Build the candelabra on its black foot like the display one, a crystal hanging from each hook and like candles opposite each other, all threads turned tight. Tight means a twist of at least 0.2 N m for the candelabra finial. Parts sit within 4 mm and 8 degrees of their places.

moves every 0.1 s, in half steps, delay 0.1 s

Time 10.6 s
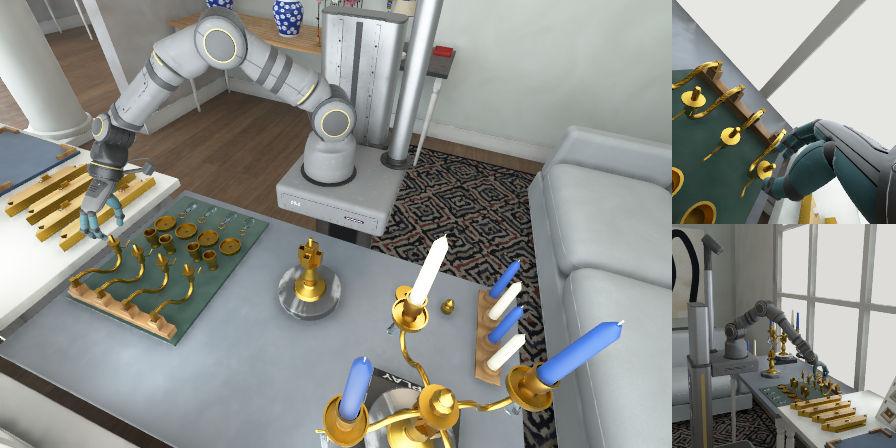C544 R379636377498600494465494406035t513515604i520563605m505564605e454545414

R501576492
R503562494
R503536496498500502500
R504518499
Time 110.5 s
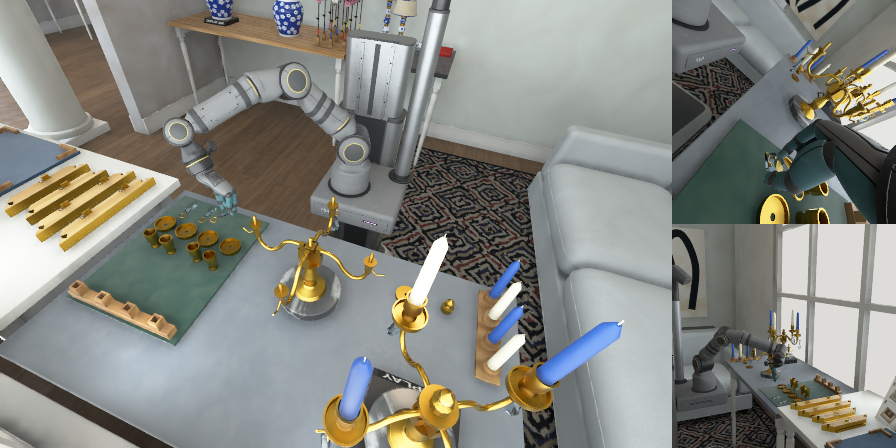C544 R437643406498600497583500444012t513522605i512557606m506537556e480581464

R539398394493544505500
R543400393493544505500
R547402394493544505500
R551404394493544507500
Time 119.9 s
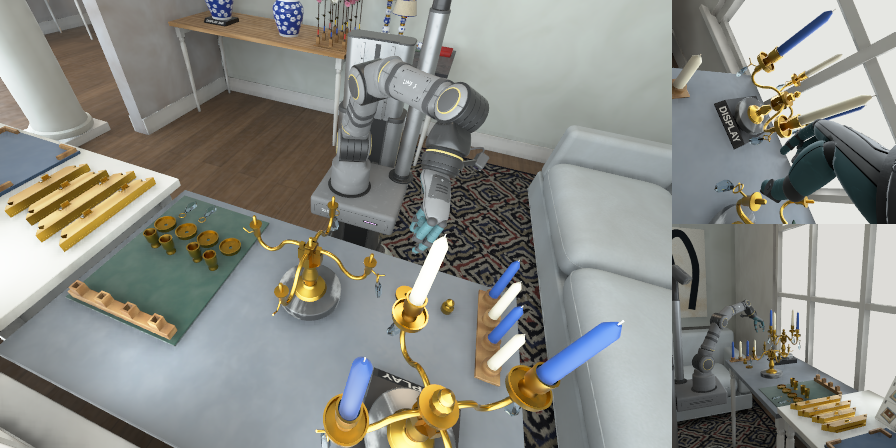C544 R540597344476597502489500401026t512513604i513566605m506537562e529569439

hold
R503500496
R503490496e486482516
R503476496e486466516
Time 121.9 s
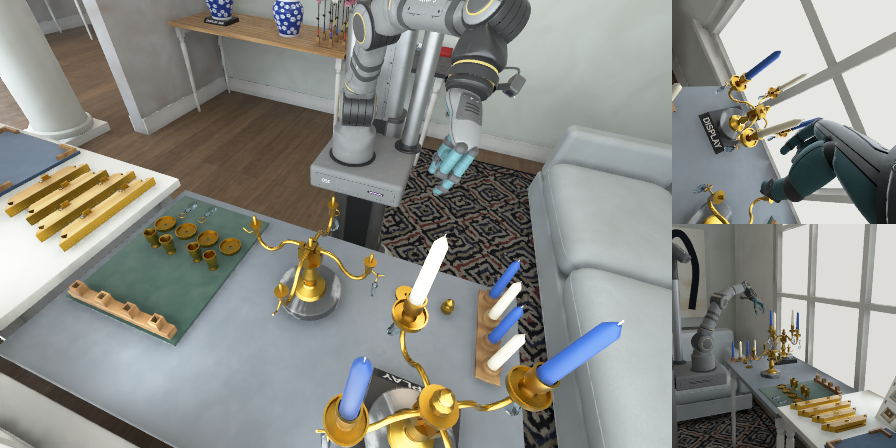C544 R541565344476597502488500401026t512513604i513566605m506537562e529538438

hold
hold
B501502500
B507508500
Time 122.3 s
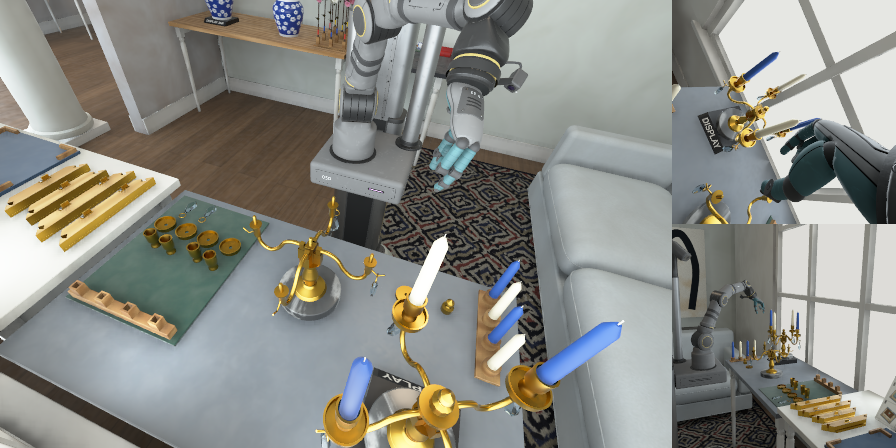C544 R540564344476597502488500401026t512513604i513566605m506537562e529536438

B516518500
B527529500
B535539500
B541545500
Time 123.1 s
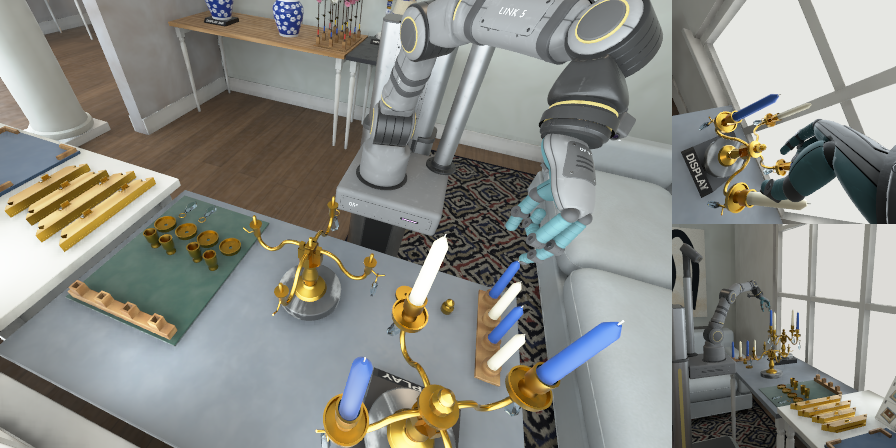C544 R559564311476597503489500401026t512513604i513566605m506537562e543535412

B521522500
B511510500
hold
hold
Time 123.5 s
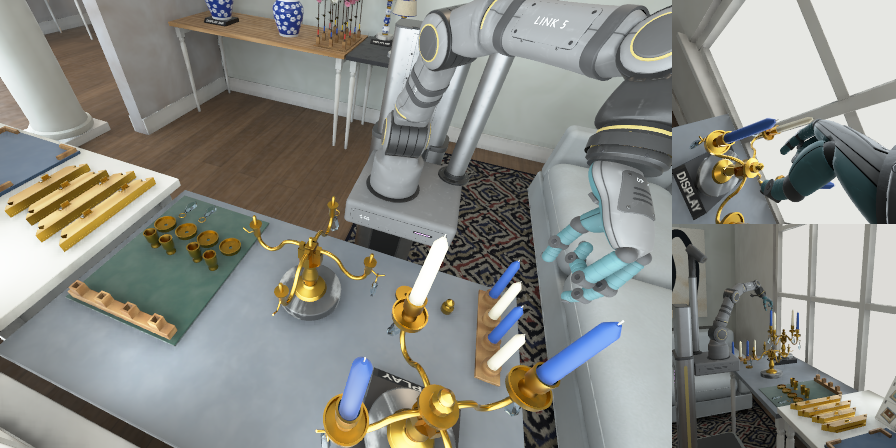C544 R563564301476597503489500401026t512513604i513566605m506537562e549535400

R499502504
hold
hold
hold
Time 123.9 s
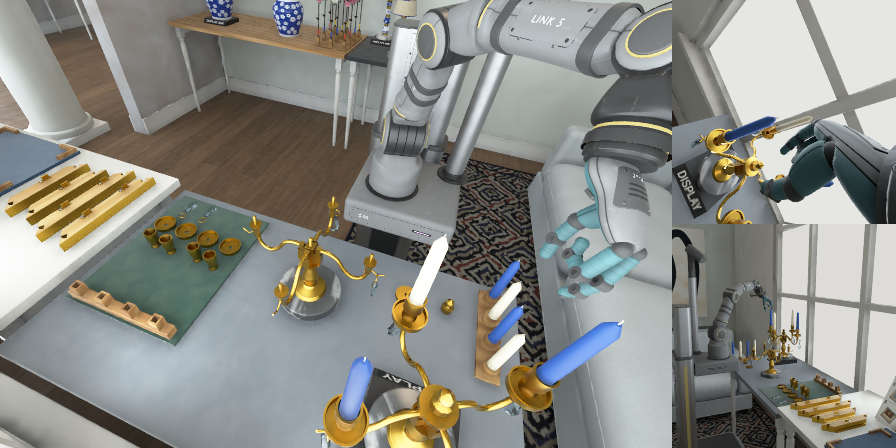C544 R563564302476597503489500401026t512513604i513566605m506537562e549535400

R477484517t500501500
R455464534
R425450558500502500500
R407448574
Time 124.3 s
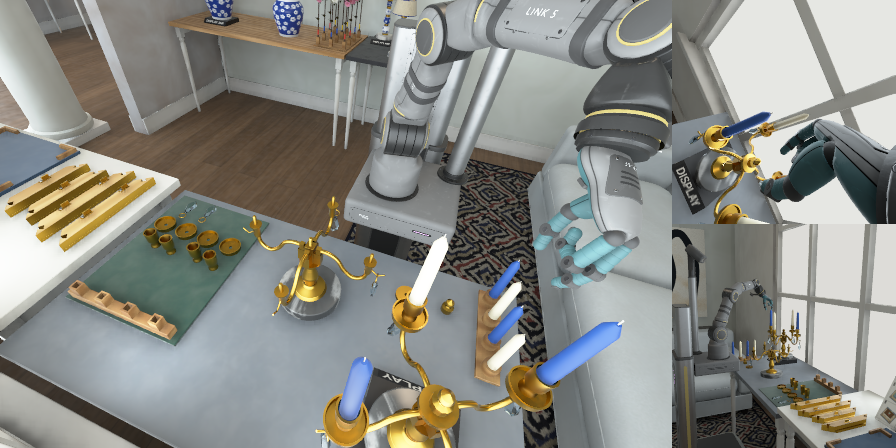C544 R560561305476597502489500401025t512513604i513566605m506537562e548534402

R395452584500504500500
R389456587500506498500
R386460589500508498500
R384466589500508498500
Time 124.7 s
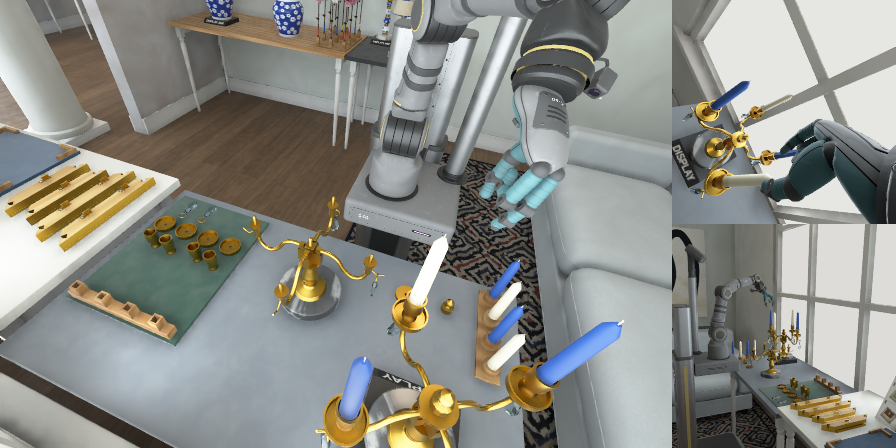C544 R544553318476597503487499401025t512513604i513566605m506537562e548530416

R384470591500510500500
R384476591500510500500
R382480590500512498500
R382486590500514498500
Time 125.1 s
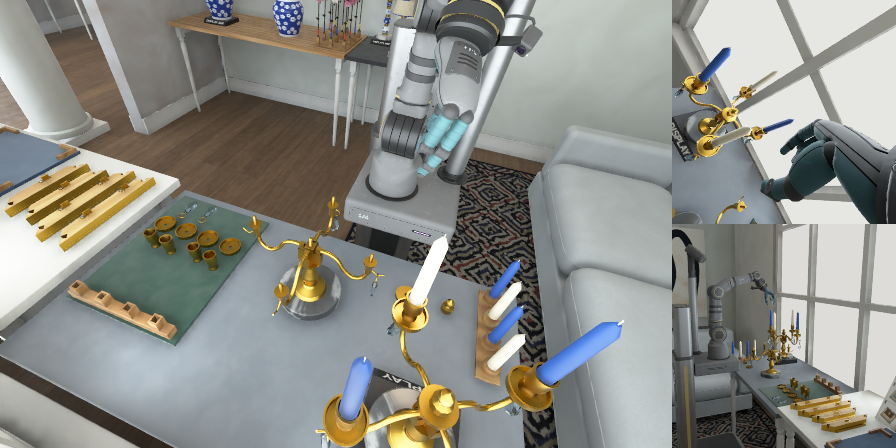C544 R526548332477597503482499402025t512513604i513566605m506537562e550529428

R382490590500516498500
R382496592500518498500
R382502592500520498500
R382508592500520498500
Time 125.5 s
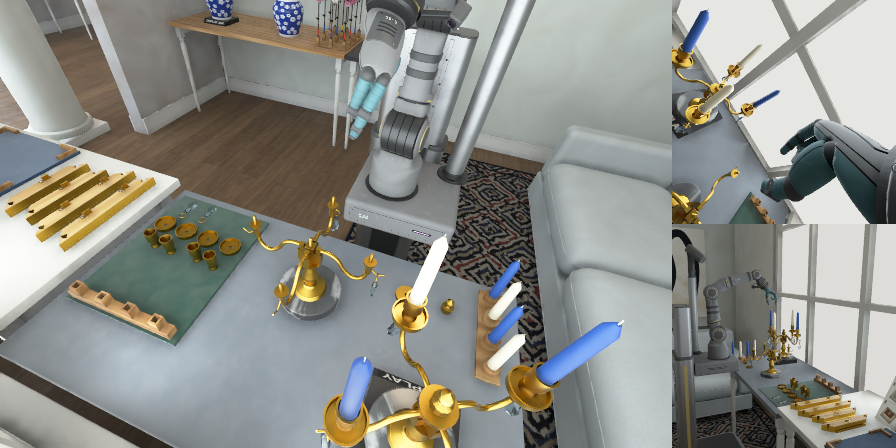C544 R508545346479598505473499404025t512513604i513566605m506537562e552529435

R382516590500522498500
R382522590501524496500
R382530590501526496500
R384534589501528496500
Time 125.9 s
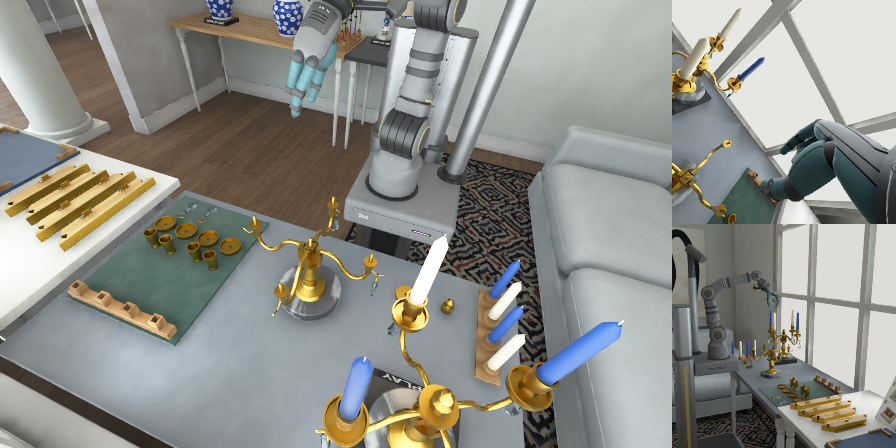C544 R489547360481598507462499407025t512513604i513566605m506537562e553530438

R385544587500528498500
R389550585498530498500
R389558583498532498500
R393564584498534498500
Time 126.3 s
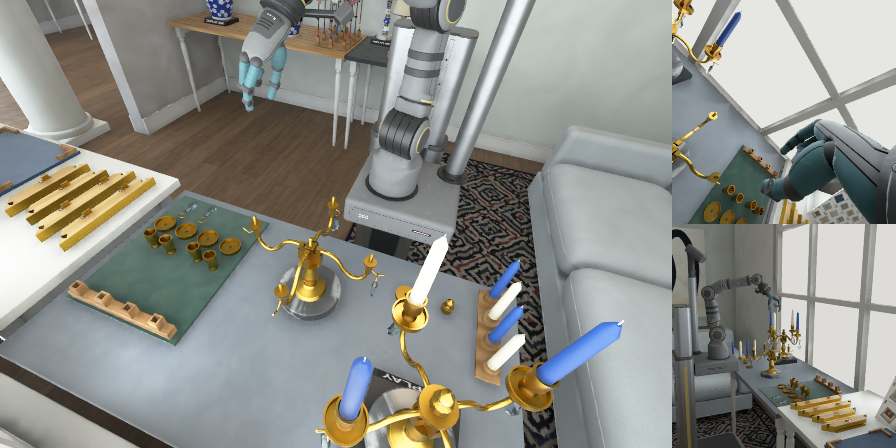C544 R472554374484598509449500414025t512513604i513566605m506537562e552529438

R393570582499534496500
R398576580499536496500
R400582577497536495500
R402588575496538497500
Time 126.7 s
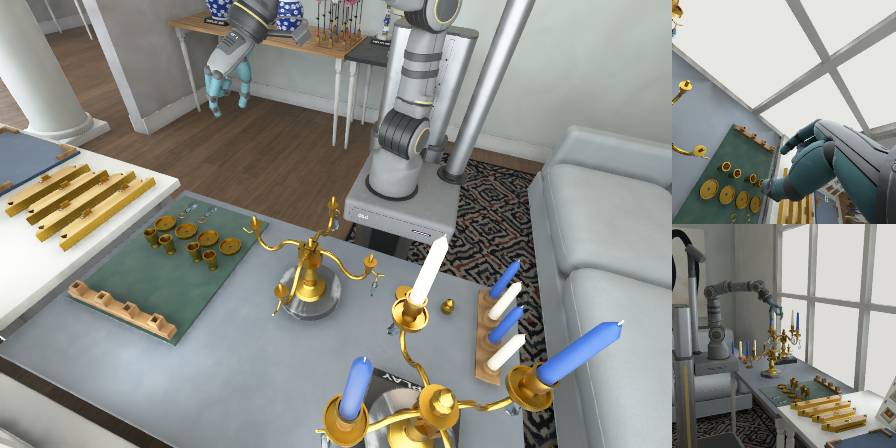C544 R455564387489599510433500425025t512513604i513566605m506537562e548529434

R405592571496540497500
R409598570496540497500
R412602568496542497500
R414604567496542499500
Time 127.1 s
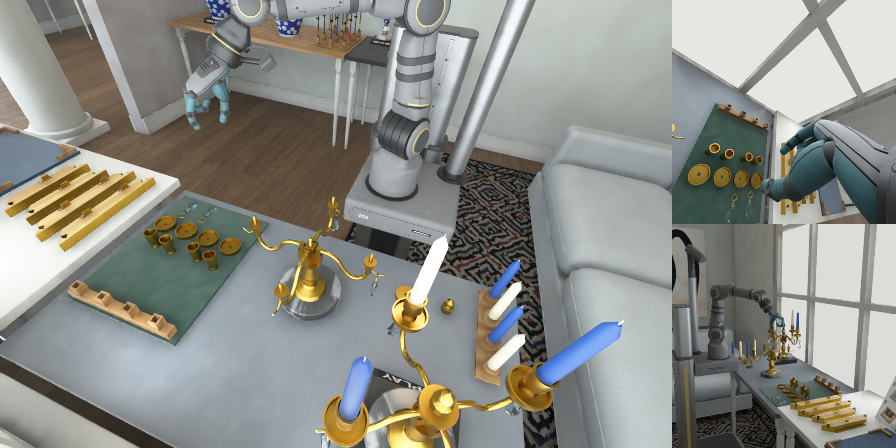C544 R441578398493599510419500441025t512513604i513566605m506537562e541529428

R416608567496544499500
R418610563496544499500
R421614561496544499500
R423616558494544499500
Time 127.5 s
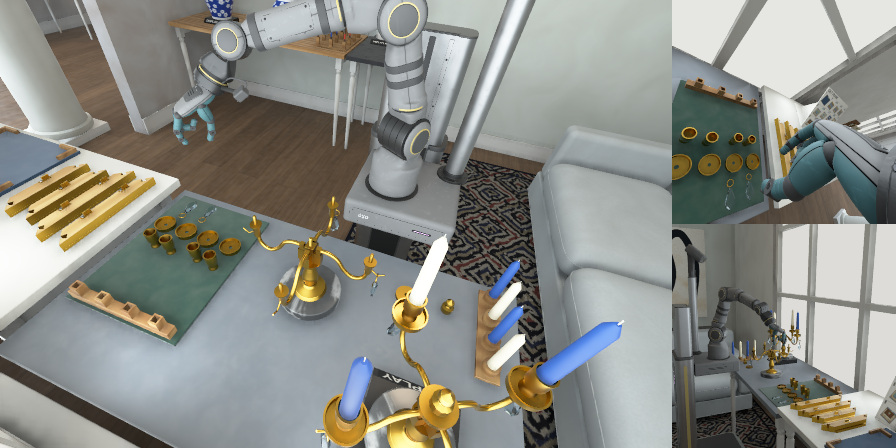C544 R428595409497600509408500462025t512513604i513566605m506537562e530531421

R427620556494544499500
R430622555494546499500
R432624553494546499500
R434626549494546501500
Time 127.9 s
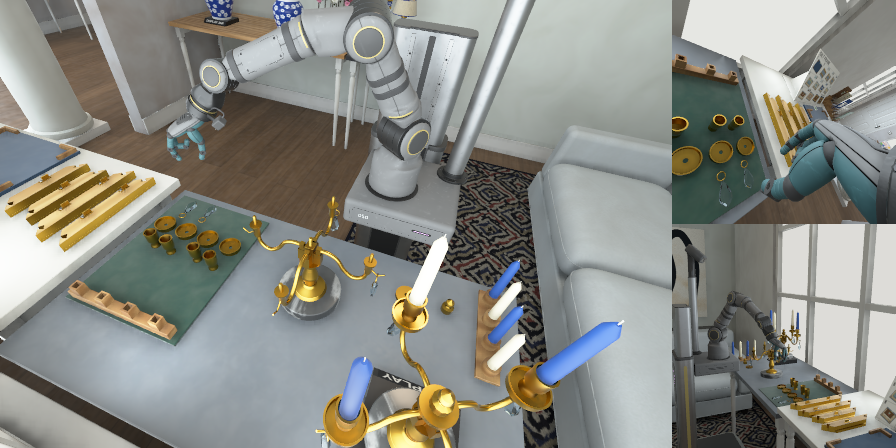C544 R416613418500600506401501485025t512513604i513566605m506537562e517538415

R439630546494544501500
R446634541494544501500
R451636535494542501500
R457634530495540503500
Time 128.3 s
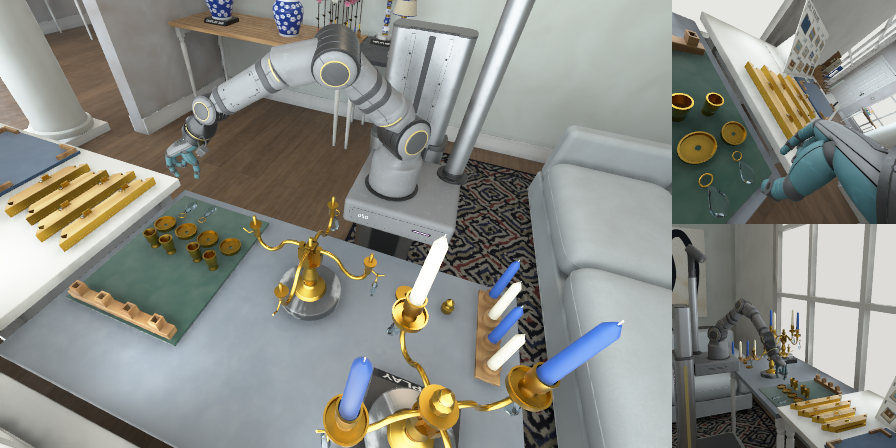C544 R407633426501600503400501509025t512514604i513566605m506537562e503549411

R469624522495536503500
R480608513498530502500
R489574507498520502500
R496542501
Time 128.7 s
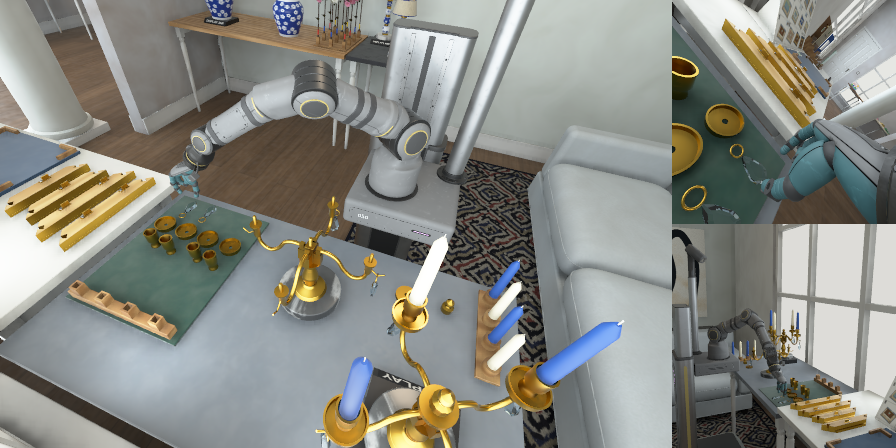C544 R402652429501600501404501528025t512514604i513566605m506537562e493564408

hold
hold
hold
hold
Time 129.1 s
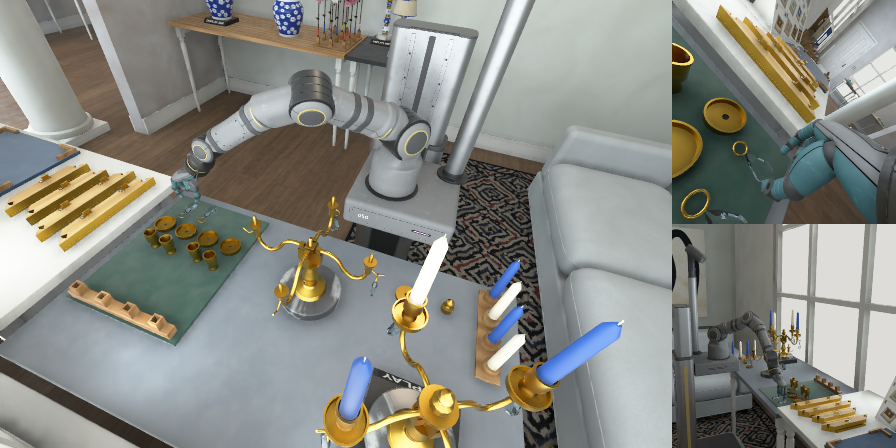C544 R402655430500600500405500531025t512513604i513566605m506537562e492568407

hold
hold
R498500500
R496500501
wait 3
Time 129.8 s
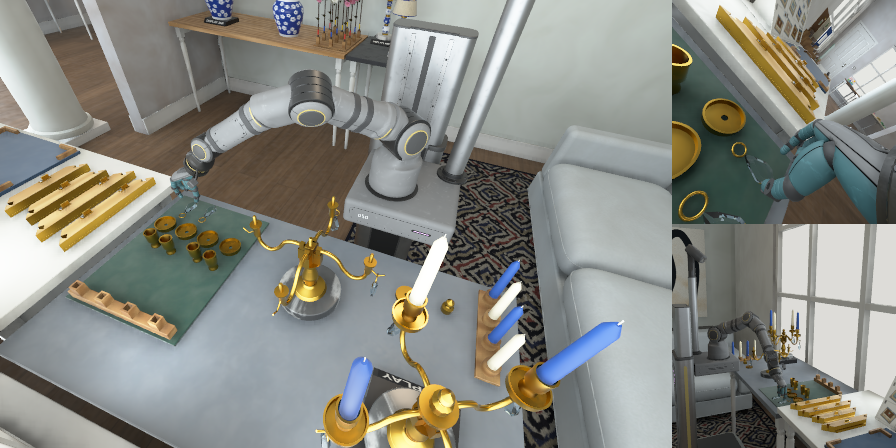C544 R401655430500600500405500531025t512514604i513566605m506537562e491568407

hold
R505506497
R507510495
R507526495
R505540497
R502542498
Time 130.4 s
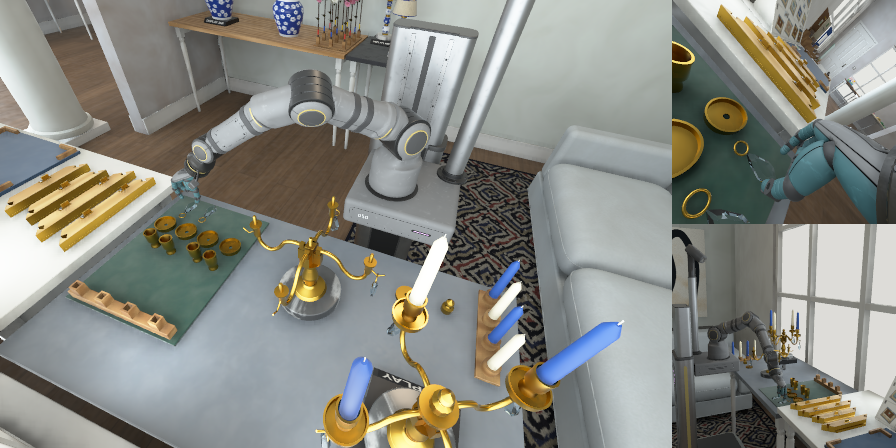C544 R402656429500600500405500531025t512514604i513566605m506537562e491568407

R500534500
hold
R500512498
hold
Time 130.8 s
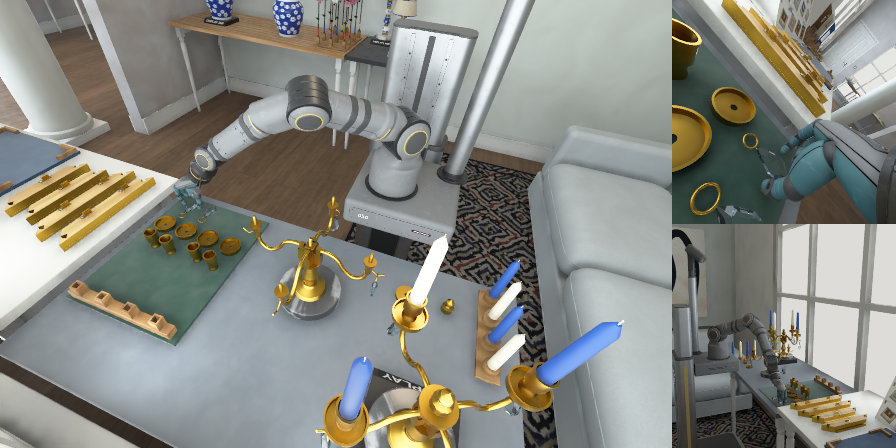C544 R402661429500600500405500531025t512514604i513566605m506537562e490571407

hold
Rt500503500i500497500
Rt500505500i500495500
hold
Ri500495500
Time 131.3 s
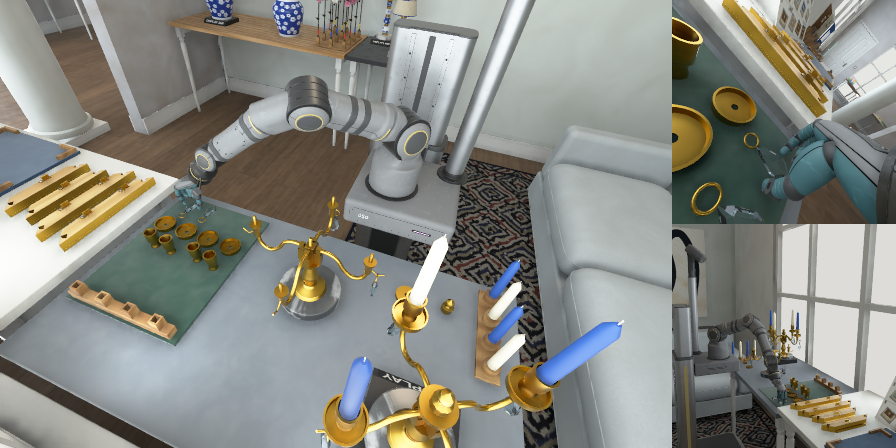C544 R402661429500600500405500531022t512515605i512563605m506537562e490571407

R500504500t501505500i500496500
Ri500496500
Rt500505500i500495500
Rt500505500
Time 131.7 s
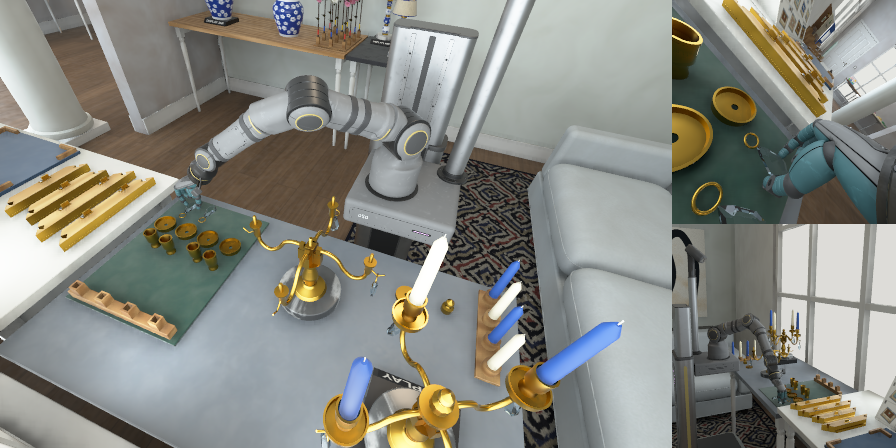C544 R402661429500600500405500531018t512518605i512559605m506537562e490571407

Rt500506500i500495500
Rt500506500i500495500
Rt501504499i501498499
Rt501508498i501494498m500500498
Rm500500497
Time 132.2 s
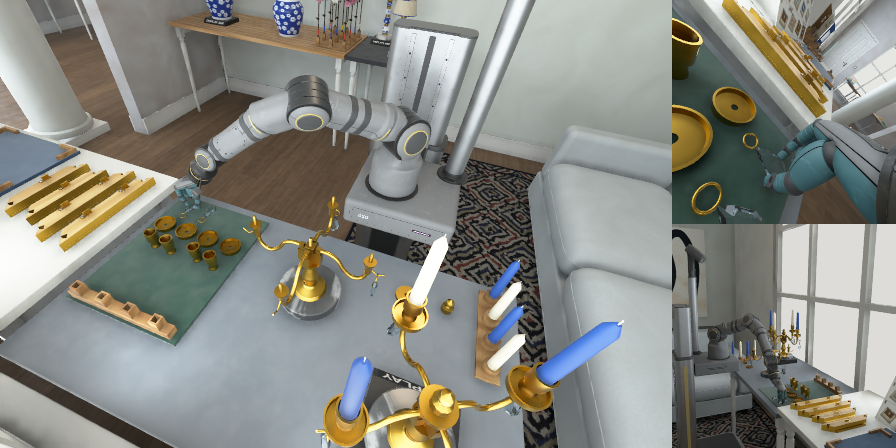C544 R402661429500600500405500531014t512520605i512556606m506537562e490571407

Rt501509498i501493499
R500500498500500502500m500500497
R499480494498494502500
R500456486498486502500m500500497
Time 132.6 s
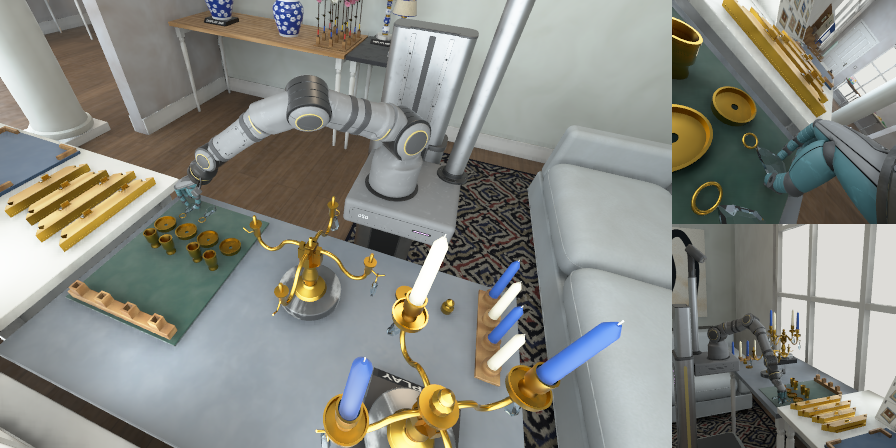C544 R402661429500600500405500531013t512521605i513555605m506537559e490571407

R500428472496474501500t500506499i500495499
R503412454494462501500t500505499
R503406440492454501500
R503408436492450501500m500500501
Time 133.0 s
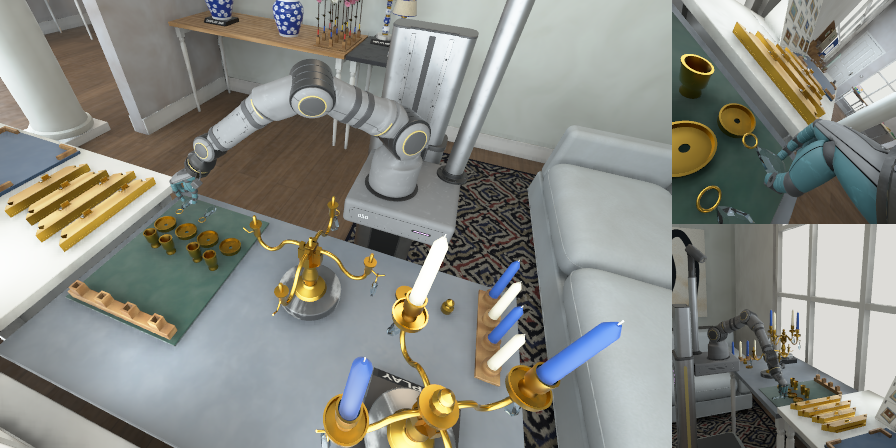C544 R402654427499600498403500523013t512521605i512556606m506537556e492563411

R505414434492448501500
R509422435492448501500
R514428433492448499500
R516432432492450499500
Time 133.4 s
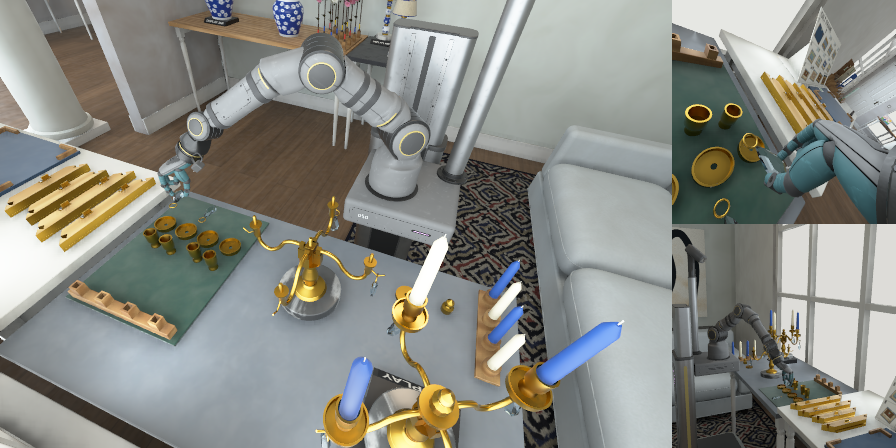C544 R403638416500600494400500493013t512521605i512556606m506537557e497554419

R522438430492450499500
R526444429490448497500
R534452430490448497500
R542458431493448495500
